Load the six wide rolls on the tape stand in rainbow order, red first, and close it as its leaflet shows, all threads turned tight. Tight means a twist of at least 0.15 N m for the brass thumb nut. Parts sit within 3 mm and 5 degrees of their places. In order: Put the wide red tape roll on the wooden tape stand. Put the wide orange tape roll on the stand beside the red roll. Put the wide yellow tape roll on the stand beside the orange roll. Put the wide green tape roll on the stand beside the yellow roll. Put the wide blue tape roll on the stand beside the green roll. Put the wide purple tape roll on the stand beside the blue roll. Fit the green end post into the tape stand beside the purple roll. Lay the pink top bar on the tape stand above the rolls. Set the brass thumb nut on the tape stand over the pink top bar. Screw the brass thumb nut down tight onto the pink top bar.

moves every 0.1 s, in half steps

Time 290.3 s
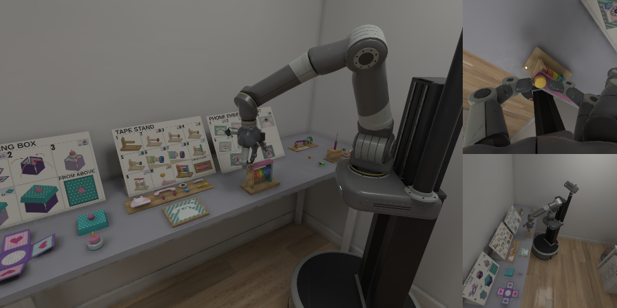C524 R520617487505599512532487594026t500474657i530624657m500524660r470624658e594505437

R503498501500404500500
R502500499500404500500
R500500500500410500500
R500498500501442502500
hold
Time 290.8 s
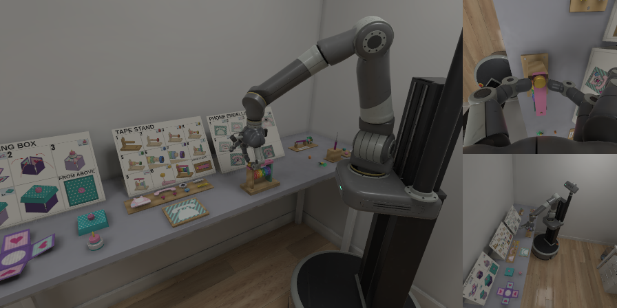C524 R520617487494599512454487588026t500474657i530624657m500524660r470624658e603498450

R500500500500498500500
hold
hold
Rt500503500m500497500
R502498499500502500500t500505500m500495500
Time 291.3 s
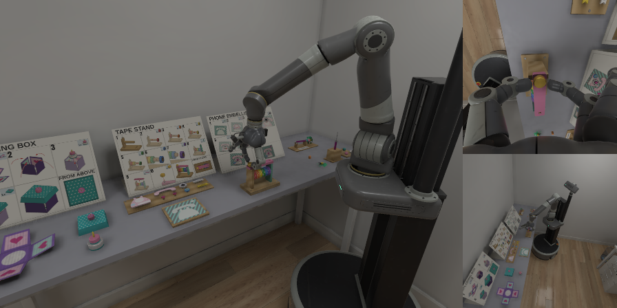C524 R520617487494599512453487587025t500474657i530624657m500523660r470624658e604498450

Rm500495500
R501500502500504500500t500504501m500495500
R501500502500506500500m500499500
R500500500500510500500t500498500
R500502500500524500500t500501498i500498502m500495497r500499500
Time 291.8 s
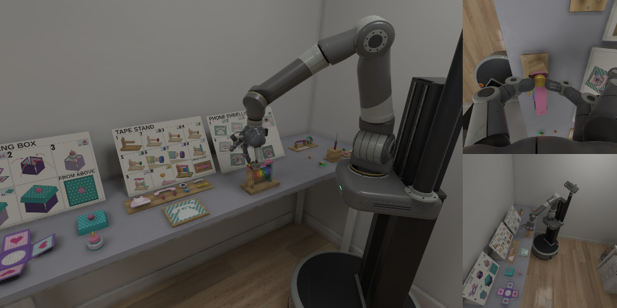C524 R520617487495599512458487590017t500479658i530624657m500519660r470624658e604498450

R500502500500542500500i500496503r500499501e485512472
R499502498500562500500t500503499i500495504m500494498r500498501
R499500498500578500500i500495504m500493498r500499500
R499500498500586500500t500503499i500496504m500492497r500499501
R498502501500586500500t500504498i500496504m500491496r500495504
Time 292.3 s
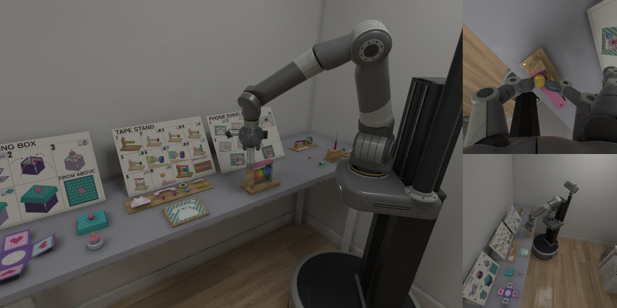C524 R520617487502599513518487598017t500478658i530619662m500518660r470620661e597503440

R498502501500586500500t500505498i500495503m500490496
R498502501500586500500i500500499m500490495r500497502
R498502501500586500500t500506498i500501499m500489495r500497502
R498502501500584500500t500506497i500498502m500488494r500496502e460540461
R498502501500584500500
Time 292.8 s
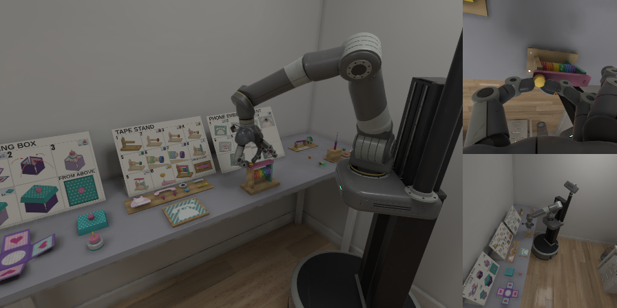C524 R520617487510599508579487560017t500479658i530617663m500518661r470615665e587512428

R500502500500582500500t500507497i500495503m500486493r500497502
R501502502500572500500
R499502503500560500500t500508496i500498501m500484491r500498502
R501502502500552500500t500509496i500498502m500484491r500497502
R500502500500542500500
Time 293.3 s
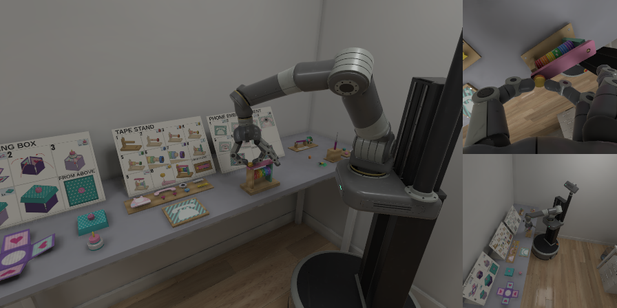C524 R520617487512599500599488496016t500479658i530611667m500518661r470610668e580520422

R500502500499524498500t500509495i500496502m500483490r500497502
Ri500499500m500482490
Rt500510495i500499500m500481489r500498501
Ri500498501r500498501
R500502500500502500500t500511494i500497502m500480488r500498501
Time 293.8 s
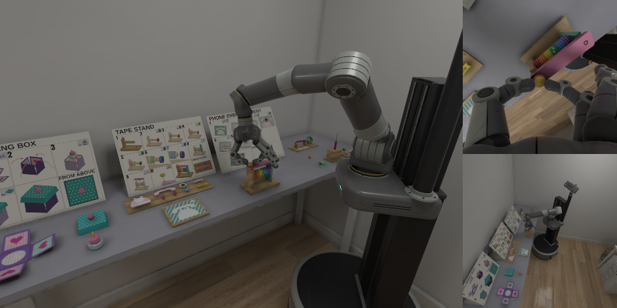C524 R520617487513599498597487481015t500479658i530607670m500518661r470606670e579522422

R500502500500512500500
R500502500500524500500t500512494i500497502m500478487r500497502
R500502500500530500500
R500502500500530500500i500497502m500477486r500497502
R500502500500530500500t500513493i500497501m500476485r500497501
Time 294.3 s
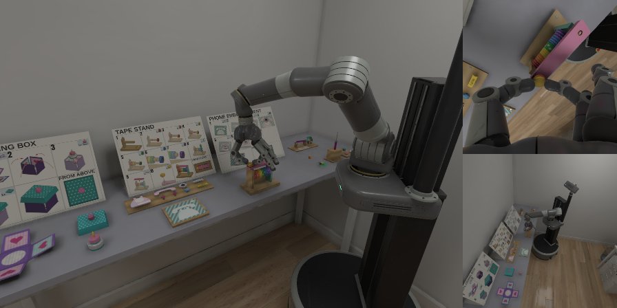C524 R520617487511599495592488462015t500479658i530603672m500518661r470603672e577525420

R500502500500528500500
R500502500499518498500t500514492i500497501m500475484r500498501
hold
Rt500515492i500498501m500474483r500498501
R500502500500502500500
Rt500512494i500498501m500479487r500498501
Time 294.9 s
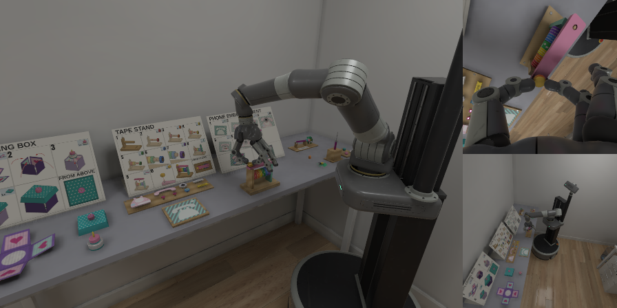C524 R520617487511599494586487451015t500479658i530599674m500518661r470599674e576526419

Rt500504498i500500501m500492496r500501500
Rt500499500i500501500m500501500r500502499
R500502500500500500500t500498500i500501499m500502500
Rt500496500m500504500
R501502502500498500500t500495500m500505500
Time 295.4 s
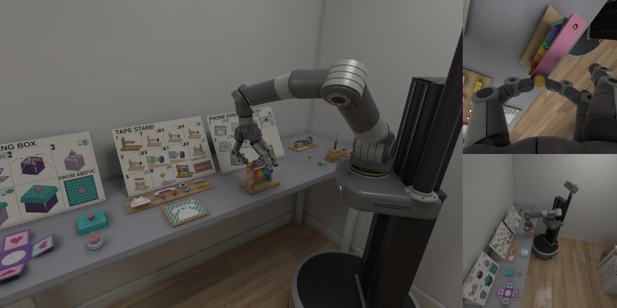C524 R520617487511599494586487451020t500477658i530599674m500521661r470600673e576526419

R501498502t500488502i500513493m500512500r500512493
R502478499t500484505i500518489m500519507r500515491
R502454499t500482514i500518488m500517514r500516490
R506428499501500506500t500484515i500513490r500513490
R509412500503500512500i500509493m500508509r500509492
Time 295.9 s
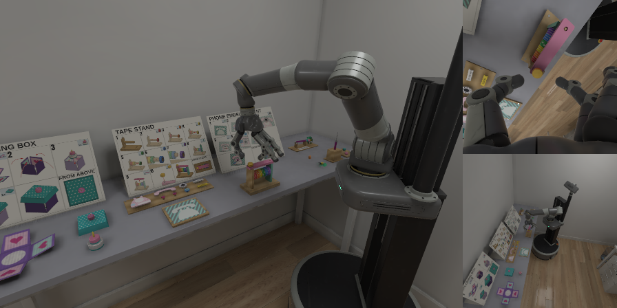C524 R521605487507600494587491452063t500455671i530620660m500542674r470619661e580522420

R512412497503502516500r500506495
R512424497503502521500r500504497
R508446499503502521500
R506468499503502516500
R503488501
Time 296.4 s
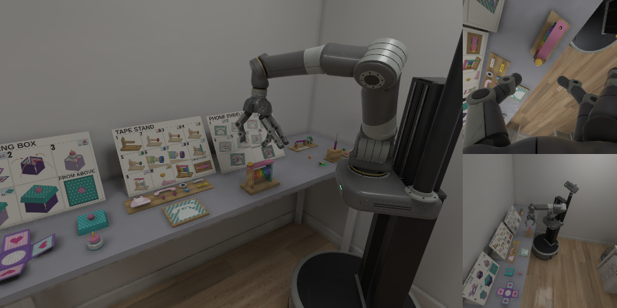C524 R523590487490599497586507450071t500452675i530624657m500546677r470625657e595515416

hold
R501500502500500500500
hold
hold
hold
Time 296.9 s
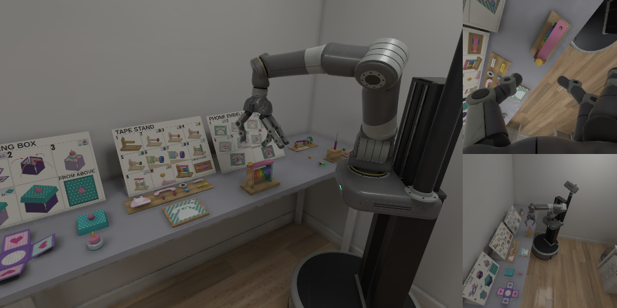C524 R523590487490599497586507450070t500453674i530624657m500546677r470625657e596515416

Rt500499500
hold
hold
hold
hold
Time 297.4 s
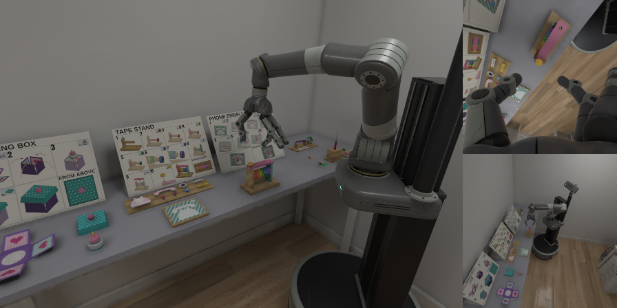C524 R523590487490599497586507450070t500452674i530624657m500546677r470625657e596515416

done
